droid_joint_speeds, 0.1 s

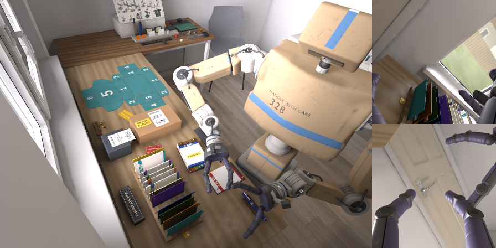R joints 68 40 -95 114 14 -26 5, 496 -28 253, 67 73 -16, -59 64 49, 48, tips 0 -39 153, 0 26 153. L joints 20 15 -55 112 37 -30 147, 517 68 233, 95 -31 -3, -18 -61 77, 126, tips 0 91 136, 0 -90 136. Torso joints 426. Base. Camera 861 111 914, -52 -45 -72, -70 71 7

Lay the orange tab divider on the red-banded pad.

[-0.22, -0.19, 0.11, -0.02, 0.24, -0.48, 0.73, 0.00, 0.000, -0.020, -0.011, 0.000, -0.010, 0.006, 0.00, 0.22, 0.11, 0.09, -0.16, -0.03, 0.21, 0.00, 0.000, 0.000, 0.000, 0.000, 0.000, 0.000, 0.000, 0.000, 0.000, 0.00]
